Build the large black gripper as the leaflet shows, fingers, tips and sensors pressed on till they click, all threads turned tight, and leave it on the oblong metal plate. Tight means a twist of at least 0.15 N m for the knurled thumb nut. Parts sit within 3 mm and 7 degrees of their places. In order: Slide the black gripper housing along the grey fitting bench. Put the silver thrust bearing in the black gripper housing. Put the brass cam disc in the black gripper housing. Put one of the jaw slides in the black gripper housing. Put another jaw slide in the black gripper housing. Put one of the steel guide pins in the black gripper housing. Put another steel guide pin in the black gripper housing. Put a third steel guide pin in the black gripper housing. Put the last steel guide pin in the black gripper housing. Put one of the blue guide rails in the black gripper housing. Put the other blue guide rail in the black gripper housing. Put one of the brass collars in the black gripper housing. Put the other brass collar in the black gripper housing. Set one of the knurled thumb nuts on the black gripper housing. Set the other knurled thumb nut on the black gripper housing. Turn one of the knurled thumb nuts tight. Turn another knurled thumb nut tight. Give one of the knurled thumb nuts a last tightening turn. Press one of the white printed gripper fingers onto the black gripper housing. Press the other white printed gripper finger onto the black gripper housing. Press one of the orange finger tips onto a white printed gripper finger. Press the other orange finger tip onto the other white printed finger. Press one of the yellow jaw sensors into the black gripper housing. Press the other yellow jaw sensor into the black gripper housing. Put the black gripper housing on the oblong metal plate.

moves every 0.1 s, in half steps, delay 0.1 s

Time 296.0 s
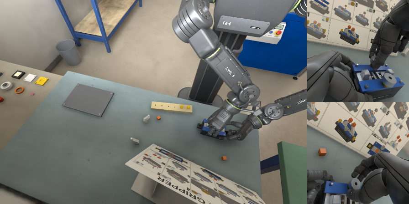C557 R561654315499600501442501419026t512519605i520558606m505558605r492535550l482534545e519569370 L572663318419553526531500595035t513492604i513427606m505463552r492464547l482464543e679610351

R498496504498362498500t500501500r500500502 Lt501484498i501518498
R498496502498366498500t500501500 Lt501481498i501521498
R500496504498384498500i500499500r500500502l500500501e456486528
R500496504498402498500l500500501e475490516 Lt501482498i502519498
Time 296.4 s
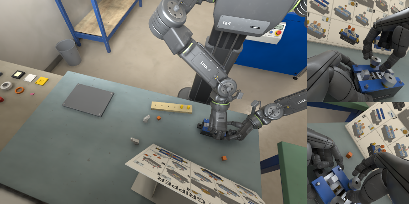C557 R561654315498600502516502401028t513519605i520560606m505559605r492535552l482534548e506568377 L572663319419553526531500595035t513492604i513427605m505463552r492464547l482464543e679610351

R500498504500416496500r500500502l500500501e500476502 Lt501483498
R498496500500426496500e512474495
R500494496498434498500r500499502l501499502
R502492496496440498500e473562516 Lt501484498i501518498e498500498
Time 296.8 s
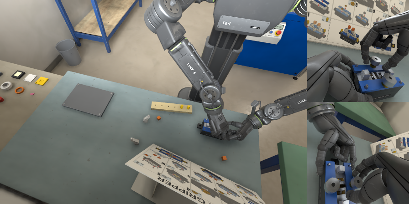C557 R561654316499600502561503421028t513519605i520559606m505559605r492535554l481534549e506565377 L572663318419553526531500595035t513492604i513427605m505463552r492464547l482464543e679610351

R502496502498442498500l501500501e462600525
R498498504498442496500 Li501517499
R496500504500426498500 Lt501485499
R498500504500400498500 Lt501486499i501515499
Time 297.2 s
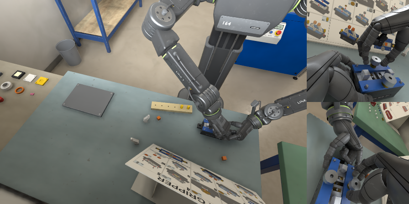C557 R561654315499600500584501446028t513519605i520559606m505559605r492534555l482533550e501580381 L572663318419553526531500595035t513493604i513427605m505463552r492464547l482464543e679610351

R500500504500378498500l500499500
R502498504500366496500t500502500i500498500e602544450 Lt501485499i501517499
R502496504500384496500t500506500i500494500m500496501 Lt501484498
R504494504500414496500 Li501518498
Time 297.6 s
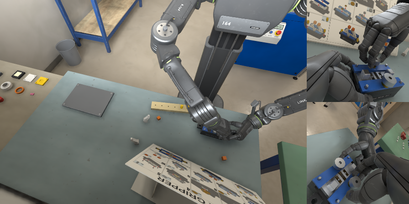C557 R561654315499600500599501511026t513520605i520558606m505559605r492534555l482533550e514590375 L572663319419553526531500595035t513493604i513427606m505463552r492464547l482464543e679610351

R502496504500450500500t500505500m500495500 Lt501483498
Rt500505499i499496499m500497499
Rt501513496i499493498m500495497r500500498l500501498
Rt502518494i498491497m500493497l501500498 Lt501486499i501515499
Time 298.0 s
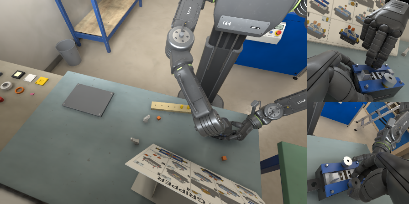C557 R561654315501600500592499540017t513524605i520553606m505554605r492534555l482532550e521590372 L572663319419553526531500595035t513493604i513428605m505463552r492464547l482464543e679610351

R500498504t501514495i499492497m500495498r500500497l501500498 Lt501487499i501514499
Rt501513496l500500498 Lt501488499i501513499
Ri499492498r500500498l500500498
R500498504500510500500r500500498l500500498
R498498502498550500500r500500498l500500498e445490520 Li501512500
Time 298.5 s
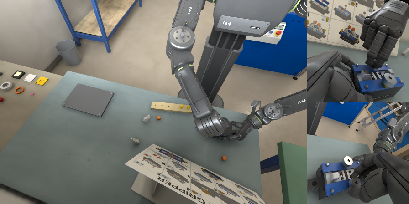C557 R561654315500600500592500540015t513525604i521552605m505553604r492533552l482533547e521590372 L572663319419553526531500595035t513493604i513427605m505463552r492464547l482464543e679610351

R498498502498594502500t500511497i499494498m500497499r500500498 Lt501489500
R498498504498626500500t500509497i499495498m500498499r500500498l500501498 Li500511500
R498498504498634498500t501508498r500501498e407450547 Lt501487499i501515499
R500498504498616496500 Lt501482498i501521498
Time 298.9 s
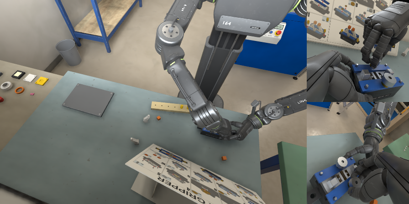C557 R561654315497600500599503488015t512526604i521553605m505554604r492533549l482533544e505585379 L572663319419553526531500595035t513492605i513427605m505463552r492464547l482464543e679610351

R502496504498594494500t502510497i498493498m500495499l500501499e478418504 Lt501476496i502526496
R502498504498578496500t502513497i498492498r499501499
R500498502498570498500t502514496 Lt501478497i502523497
R498496502500560498500t502514496 Lt501481498i502521498
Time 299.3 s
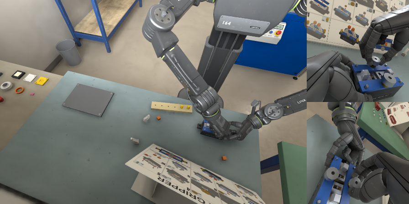C557 R561654315498600500577501437015t512525605i521552605m505553605r492535548l482535543e505569378 L572663319419553526531500595034t513492605i512427605m505463552r492464547l482464543e679610351

R498498506502550498500t502511497i499495499m500498499r500501499 Lt501483498i502519498
R500498506502544498500t502508498i499496499m500499500 Lt501485498i502517499
R498498504500542498500t502506499i499497499m500499500r500501500 Lt501486499i502516499
R498498502498542500500t503504499m500499500r500500501l500500501
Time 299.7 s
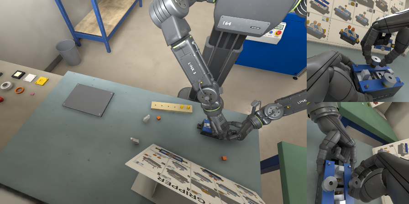C557 R561654316499600501555501417015t512525604i521552606m506554605r492536547l482535543e507564377 L572663318419553526531500595035t513492604i513427605m505463552r492464547l482464543e679610351

R498498502498542500500t503503499i499497499r500499503l500499502
R500498502498548500500t502502499i499497499m500499499r500499503l501499503 Lt501484498i501517498
R500498502500574500500r500499503 Lt501482498i501519498
R500498502500606500500t502506499i499496499m500498499e525546484
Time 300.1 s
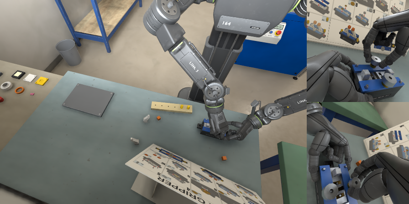C557 R561654315499600501532501405016t513524604i520553605m506554605r492535550l482534546e504571378 L572663319419553526531500595035t513493605i513427605m505463552r492464547l482464543e679610351

R498498502498630500500t502511498i499494499m499496499r500501500e554536468 Lt500483498i501518499
R500498502498640502500t502516495i498491497m499494497r500501498l500501499e577528458 Lt500484498i501517499
R500498502498642502500t502516495m499494498l500500498e602508450 Lt501485499i501516499
R500498502500642502500t502512497i498493498m500497499r500500498l500500498e622482448 Li501518499
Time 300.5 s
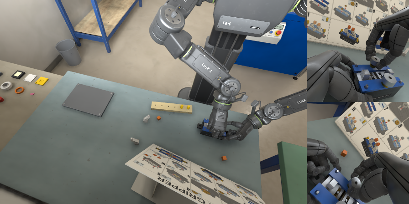C557 R561654315501600501460502408014t513525605i520552605m505552604r492535550l482534546e515576372 L572663319419553526531500595035t513492604i513427605m505463552r492464547l482464543e679610351

R498498504500644504500t502510497i499495498m500498499r500501498l500500498e645460452 Lt501483498i502519498e498500500
R498498504500636504500t501507498i499496499m500499500r500500499e653454462 Lt501482498i502520498
R500496504498594504500t500503500i500498500l500500501 Lt501480497i502521497
R500494502498538502500t499500500i499500500m500501500r500500501 Li501521498
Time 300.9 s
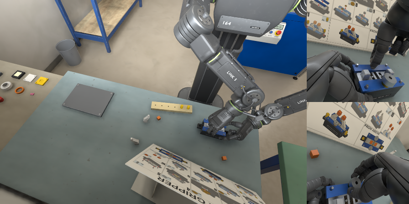C557 R561654315501600501406501465015t513524604i520552605m505553604r492535548l482534544e537569366 L572663318419553526531500595035t513492605i513428606m505463552r492464547l482464543e679610351

R498498504500468502500t500499500i500501500m500501500r500500501e476504504 Lt501481498i501520498
R498498502500414500500t500498500i500502500m500502500 Lt500483498i500518498
R498498502500382500500t500498500i500502500m500502500e407490521 Lt500484498i500517498
R500498504500368500500t500496500i500506500m500504500r500500501l500500501e392498531 Lt500485499i501516499
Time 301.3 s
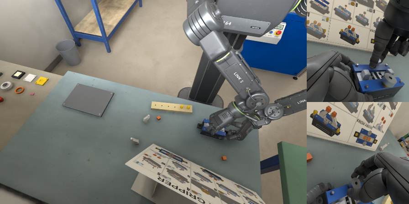C557 R561654315500600501414501449020t513522605i520554606m505554605r492535549l482534545e530568367 L572663319419553526531500595035t513493604i513428605m505463552r492464547l482464543e679610351

R502498506500362498500t500497499r500498503e371530544 Lt501486499
R502498504500362498500m501503500l500500501e376530552 Lt501487499i502515499
R498496504498362498500r500498503l500500501 Lt501486499
R498496502498364498500t500501500r500500502l500500501 Lt501484499i501517499
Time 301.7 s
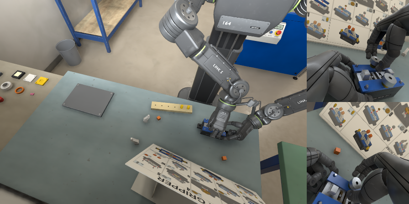C557 R561654315499600502476502403027t513519604i520559606m505558605r492533552l482534546e511571374 L572663319419553526531500595035t513493604i513427605m505463552r492464547l482464543e679610351

R498496504498380498500m500501501r500500502l500500501e456478528
R498496504498400498500l500500501e473482518
R500496504498416496500r500500501l500500501e500472502 Lt501482498i501519498
R500496502498426496500r500501501l501499503e512472495 Lt501479497i501522497
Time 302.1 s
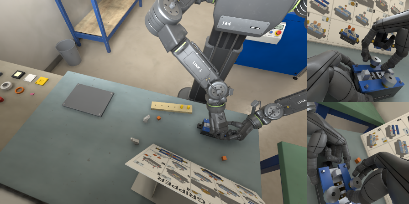C557 R561655316498600502542502409027t513520604i520560606m505560606r492533554l482534547e505567378 L572663319419553526531500595035t513493605i513427606m505463552r492464547l482464543e679610351

R500494498498434498500e500502500 Li502523497
R500492494496440498500 Li502522497
R502496500498442498500e462594525 Lt501481498i502520498
R500498504500442498500 Lt501482498i501519498
